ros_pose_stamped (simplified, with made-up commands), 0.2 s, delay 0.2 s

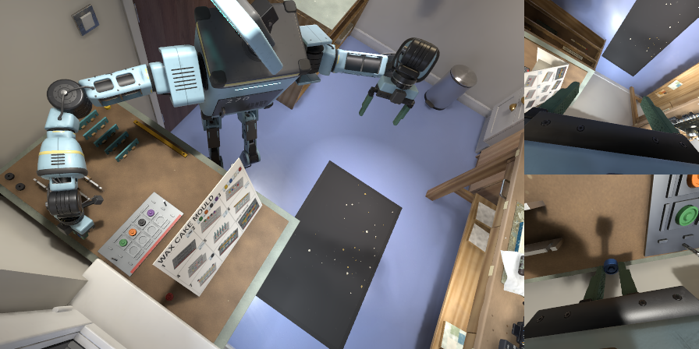R 410 -696 908, 18 -18 -97, 76 65 2, 24. L 402 325 1279, 29 -17 -94, 51 86 0, 110. Base. Camera 746 -341 1974, -32 28 -90, 32 93 18
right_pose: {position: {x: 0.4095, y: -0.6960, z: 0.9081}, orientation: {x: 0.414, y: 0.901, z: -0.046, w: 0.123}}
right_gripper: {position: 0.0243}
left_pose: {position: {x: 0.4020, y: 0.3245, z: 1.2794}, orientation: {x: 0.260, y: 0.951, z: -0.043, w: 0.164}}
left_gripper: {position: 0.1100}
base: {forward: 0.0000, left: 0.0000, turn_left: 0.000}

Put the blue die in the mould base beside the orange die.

right_pose: {position: {x: 0.4428, y: -0.6121, z: 0.9211}, orientation: {x: 0.314, y: 0.941, z: -0.032, w: 0.122}}
right_gripper: {position: 0.0143}
left_pose: {position: {x: 0.4024, y: 0.3248, z: 1.2791}, orientation: {x: 0.260, y: 0.951, z: -0.043, w: 0.164}}
